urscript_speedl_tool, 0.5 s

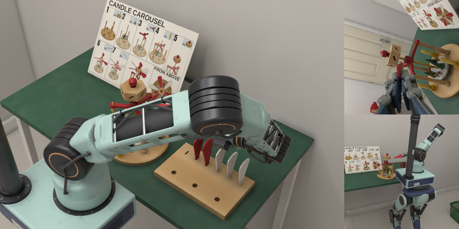R 34 834 933, -76 19 62, 46 83 32, 3. Base. Camera 1061, 0 67 75, 100 0 0

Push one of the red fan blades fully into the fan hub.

speedl(in_tool([0.006, -0.008, 0.048, 0.20, 0.06, -0.07]), a=5)
rq_move(255)
set_base([0.000, 0.000, 0.000])
